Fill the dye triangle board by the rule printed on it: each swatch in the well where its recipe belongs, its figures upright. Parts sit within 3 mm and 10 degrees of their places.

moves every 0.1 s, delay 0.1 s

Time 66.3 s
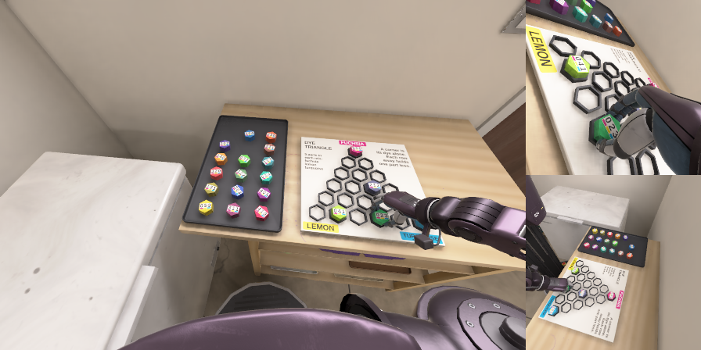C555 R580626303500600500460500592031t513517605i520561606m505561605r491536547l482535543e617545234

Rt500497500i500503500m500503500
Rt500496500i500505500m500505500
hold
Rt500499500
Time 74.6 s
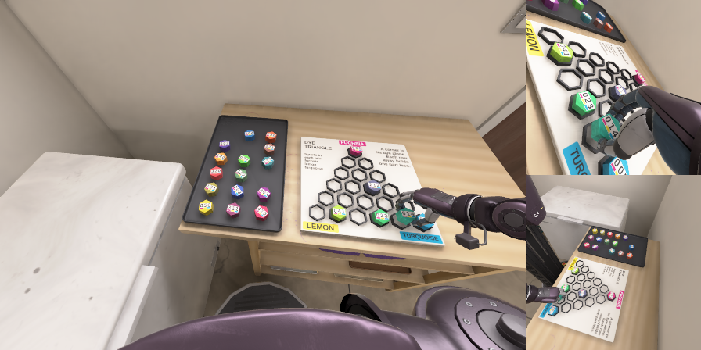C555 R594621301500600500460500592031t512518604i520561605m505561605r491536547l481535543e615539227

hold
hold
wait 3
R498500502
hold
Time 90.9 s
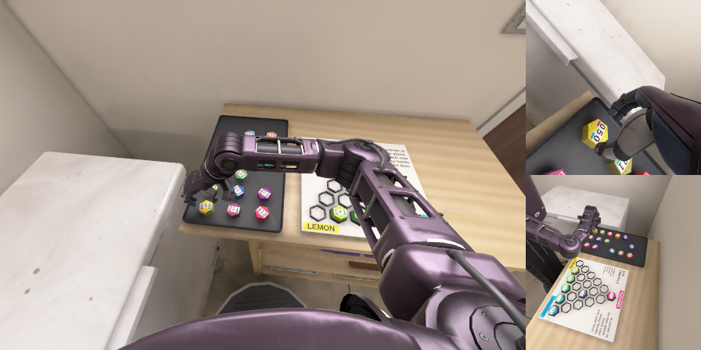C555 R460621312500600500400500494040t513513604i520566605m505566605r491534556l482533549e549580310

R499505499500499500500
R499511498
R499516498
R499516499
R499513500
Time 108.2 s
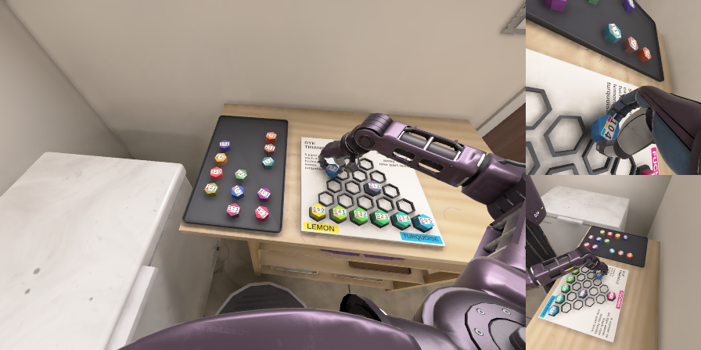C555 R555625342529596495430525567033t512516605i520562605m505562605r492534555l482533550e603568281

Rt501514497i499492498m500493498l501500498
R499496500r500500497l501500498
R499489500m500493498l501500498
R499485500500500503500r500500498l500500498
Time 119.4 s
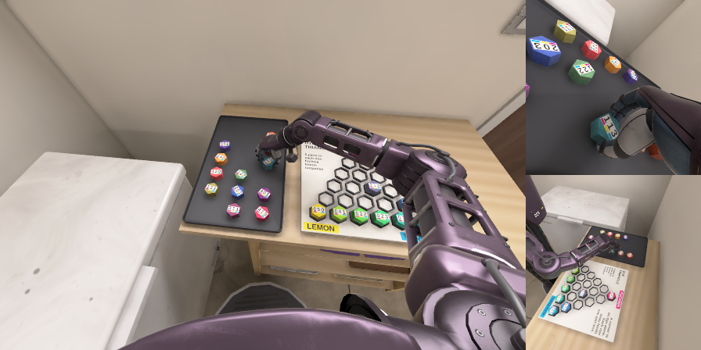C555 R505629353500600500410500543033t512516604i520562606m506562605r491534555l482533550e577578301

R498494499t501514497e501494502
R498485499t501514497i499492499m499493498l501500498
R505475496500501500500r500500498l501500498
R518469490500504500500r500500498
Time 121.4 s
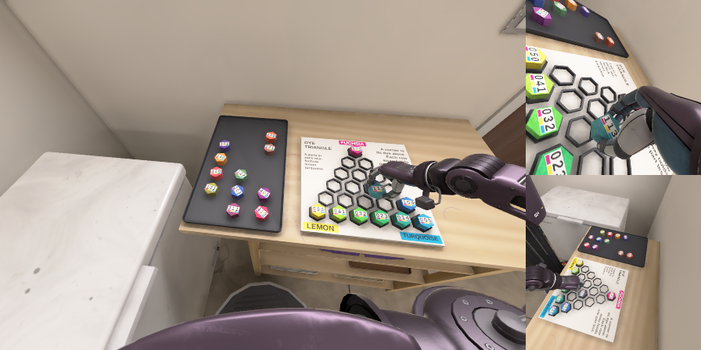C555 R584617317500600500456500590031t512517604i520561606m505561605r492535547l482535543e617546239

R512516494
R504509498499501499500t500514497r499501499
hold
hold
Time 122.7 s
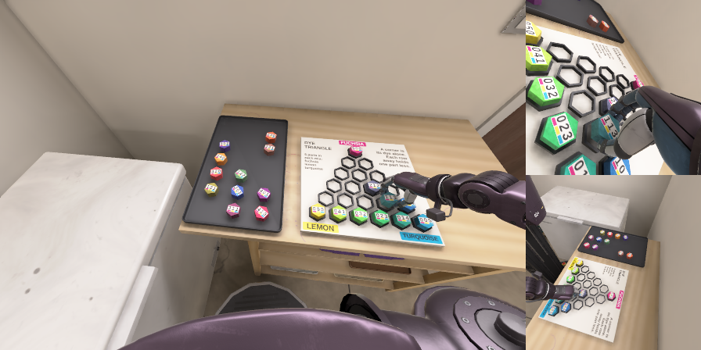C555 R588622315500600500460500592031t511517604i520560606m505561605r491536547l482535543e617546239

R499503500
R500506500500501500500
R500508500
R500507500
R499507500
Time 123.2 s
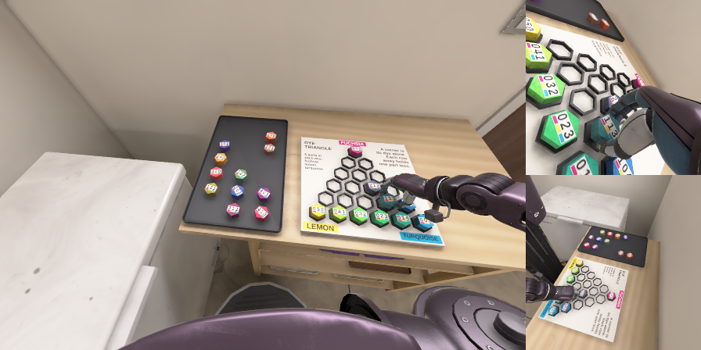C555 R589624315500600500461500592031t511517604i520560606m505561605r491536547l482535543e617547240

R498507500
hold
hold
R499501501
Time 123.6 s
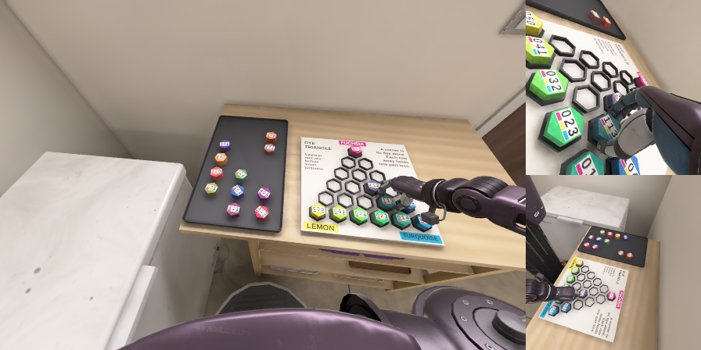C555 R589626315500600500461500592031t511517604i520560606m505560605r491536547l482535543e617547241

hold
hold
Rt501507499i500496499m500497499
Rt501500500i500499500m500500499
Rt500498500i500502500m500502500
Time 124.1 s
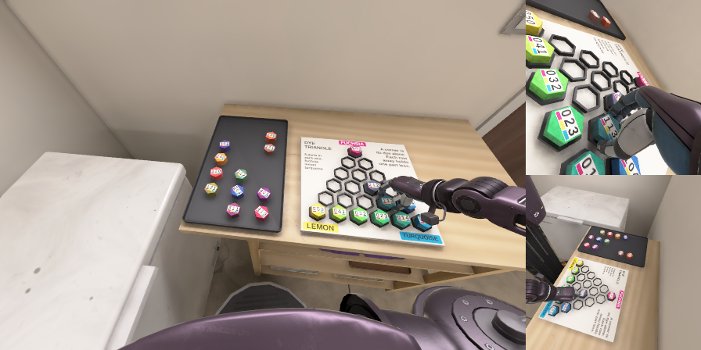C555 R589626315500600500461500592032t512516605i520560606m505560605r491536547l482535543e617547241

Rt500497500i500505500m500505500
Rt500497500i500505500m500506501
hold
Rm500506501
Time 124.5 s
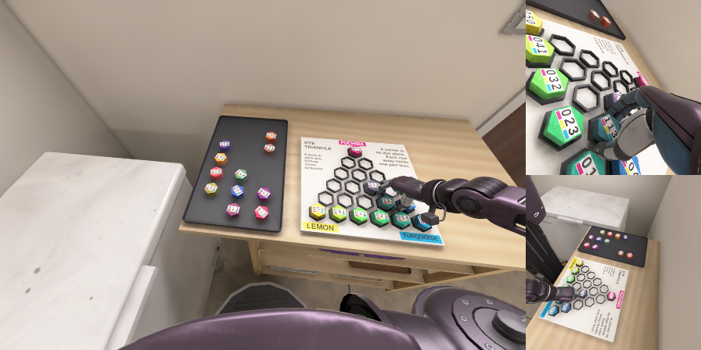C555 R589626315500600500461500592038t512512605i520565606m505561605r491536547l482535543e617547241

Rm500506501
R498496501m500507501
R498488501m500508501
R492478503500499500500
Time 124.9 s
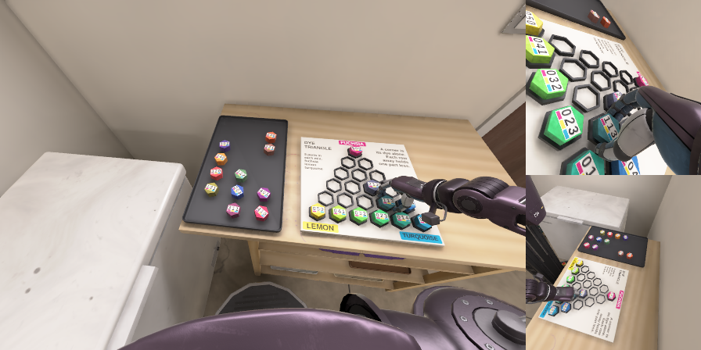C555 R589625314500600500461500592041t512512605i520565606m505566605r491536547l482535543e617546240

R482472505500498500500
R468475508500496500500i500501500m500498500r500499503l500500501
R454484511500495500500t500501500l500498505
R446493513500494500500t501501500m500497500r500499506l500499504
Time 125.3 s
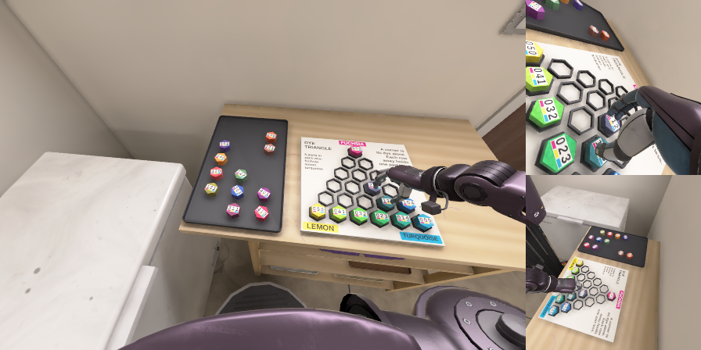C555 R578616317500600500457500590042t512512605i520566606m505568606r491535549l482534544e617547242

R443498514500493500500r500500504l500499502
R443500514500493500500r500500502l501499502
R443500514500493500500r500500502l501499502
R443500513500493500500
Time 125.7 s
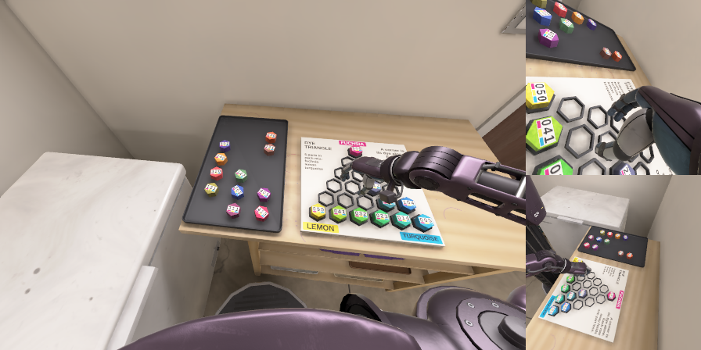C555 R556615323500600500448500586041t513513605i520566606m505566606r491535553l482532548e615557257

R443499513500493500500l500500501
R442499513500493500500r500500501l500500501e477521549
R442499514500493500500
R443500514500493500500
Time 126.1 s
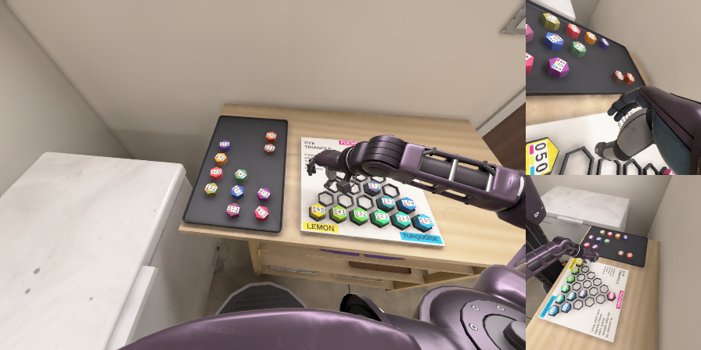C555 R537615327500600500442500581041t513513605i520566606m505566606r491534554l482532549e609564271

R443500513500493500500r500499501
R443500513501493500500
R443500513501493500500
R443500513500493501500
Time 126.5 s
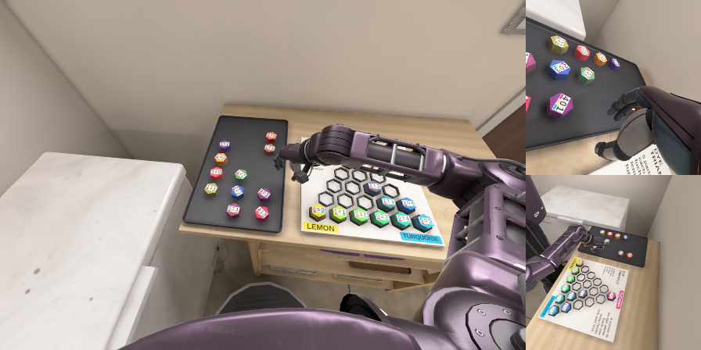C555 R512615333501600500433500574041t513513605i520566606m505566606r491534555l482532550e591573293

R443500512500493501500e454507533
R445503512501494500500e454505529
R448506511501494500500
R458511509501495500500
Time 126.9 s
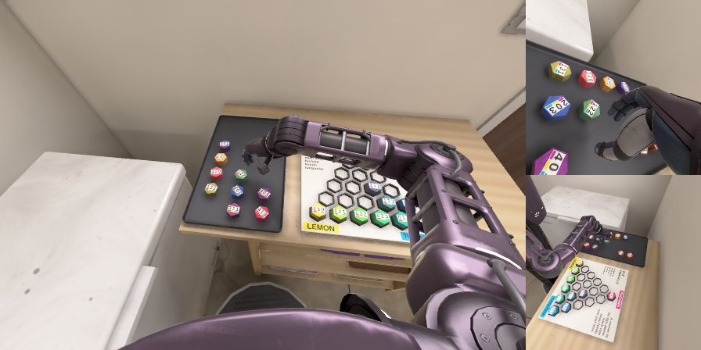C555 R491616338500600500427501568041t513513605i520566606m505566606r491534555l482532550e573575305

R472514506
R486513502500498500500
R495507500
hold
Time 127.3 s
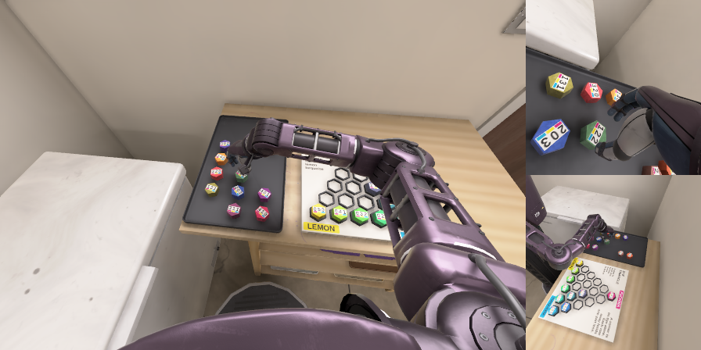C555 R483621340501600499424501565041t513513605i520566606m505566606r491534555l482532550e566578307

hold
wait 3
R500499498
hold
R499500498
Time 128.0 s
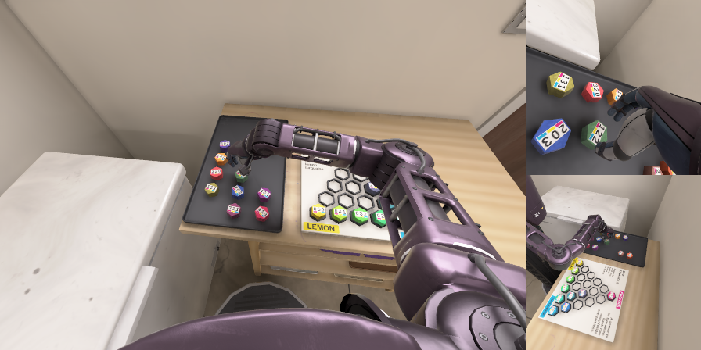C555 R483621340500600500424500566041t513513605i520566606m505566606r491534555l482532550e566578307

hold
R499500499
hold
R499502499
R499508499501501500500
R499514499
R499516499
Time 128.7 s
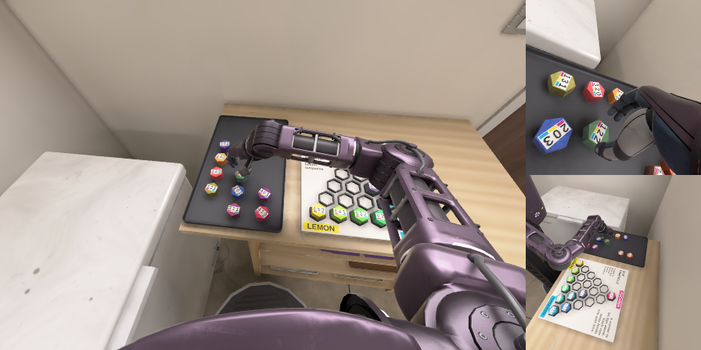C555 R483623340500600500425500566041t513513605i520566606m505566606r491534555l482532550e566580306

R499514499
R499511499500500500500
R499507499
hold
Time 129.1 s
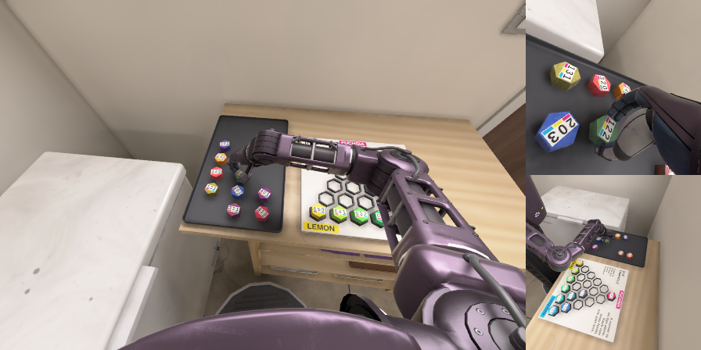C555 R483628340500600500425500566041t513513605i520566606m505566606r491534555l482532550e566583305

hold
hold
Rt500506500i500494500m500493500
Rt500502500i500497500m500498500
Rt500507499i500496499m500496499r500500499
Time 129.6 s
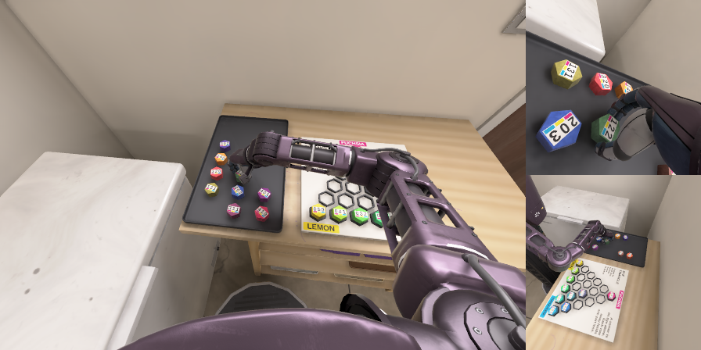C555 R483629340500600500425500566036t513515605i520563606m505563606r491534555l482532550e566583305

Rt500499500i500494500r501500500
Rt500499500i500497500m500499500
Rt500505500m500497500
Rt501513498i499498499m500496499r500500498l501501498
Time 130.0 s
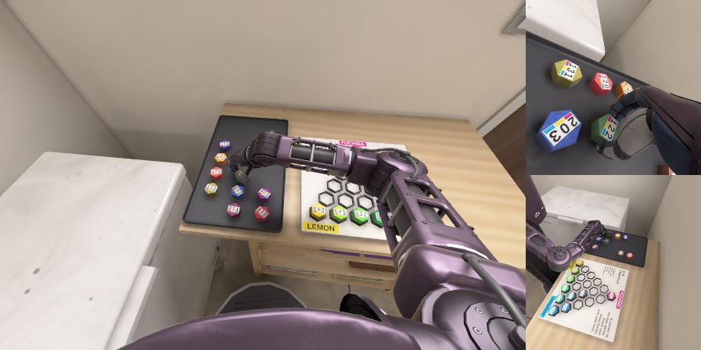C555 R483629340500600500425500566034t512514605i520560606m505562605r492534555l482532550e566583305

Rt501516497i499496499m500494498
R499498499t501514497i499494499r499500497
R499491499t501514497i500492498m500492498l500500498
R501482499t501513497r500500498
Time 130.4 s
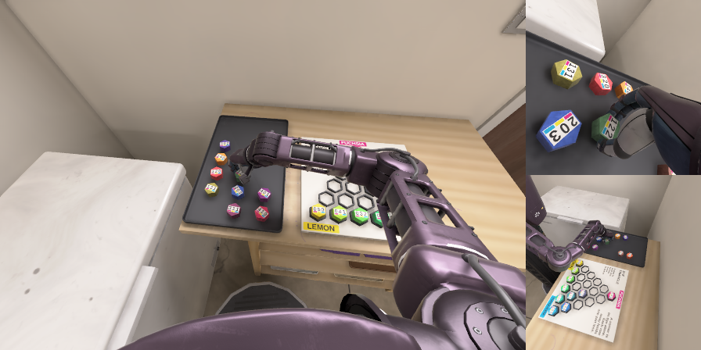C555 R483629340500600500425500566031t513518604i520562606m505561605r492534553l483533548e566583305

R509473497500498500500r500500498l500500498
R520469494500496500500
R535476490500493500500t501514497i499493499r500500498l500501498
R546486487500491500500e546481481
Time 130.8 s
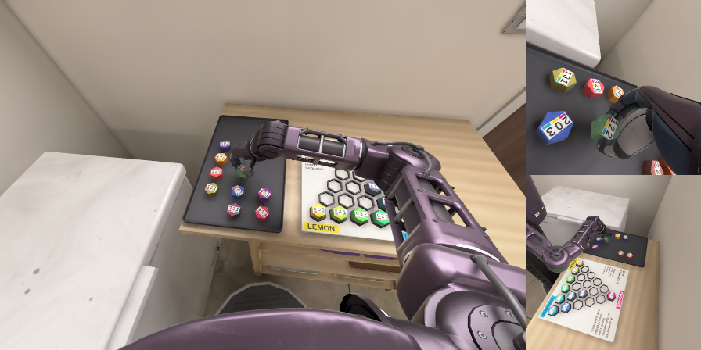C555 R489618338500600501423500564031t513517604i520560605m505561605r492533551l482533546e574576304

R553494485500490500500r500500498l500501498
R555497485499489500500
R554499484499489500500
R553500485499489500500r500501499l500501499
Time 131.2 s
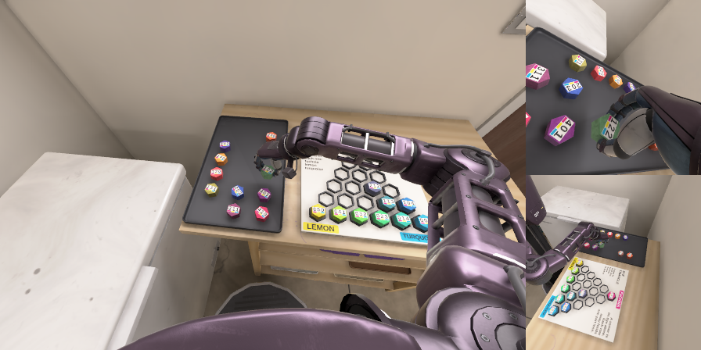C555 R509616333500600500415500552031t513517604i520560605m505561605r492533549l482535543e593570292

R554500485500489499500
R555500485500489499500
R554500485500490500500
R554500485499490500500r500501499
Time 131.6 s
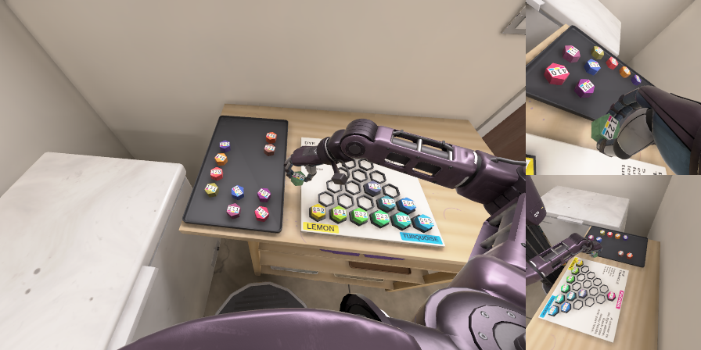C555 R528616328500600501409500541031t513517604i520560605m505561605r492534548l482535543e603566281

R555500485499490500500
R554500485499489500500
R555501485500489500500
R553502486500489499500
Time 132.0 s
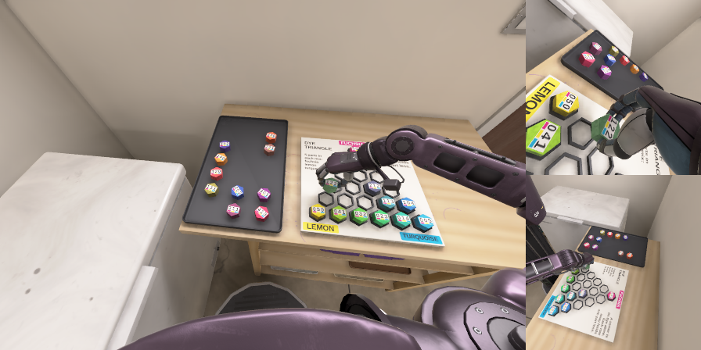C555 R553616321499600500403499526031t513517604i520560605m505561605r492535547l482535543e613559263

R551505486500490499500
R545508488500491499500
R531513491500494499500
R517515495499496499500
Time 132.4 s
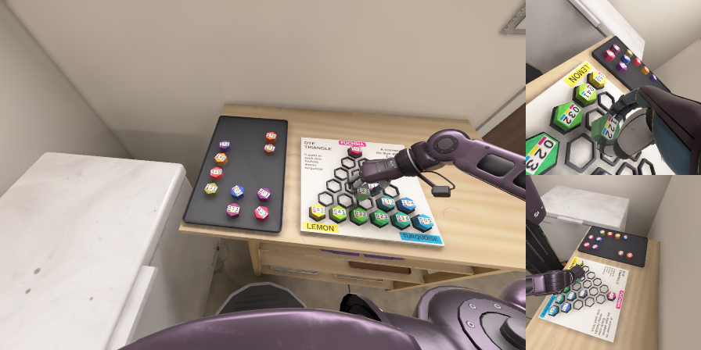C555 R570618317500600501401499515031t513517604i520560605m505561605r492535547l482535543e615556256

R505511498
hold
hold
hold
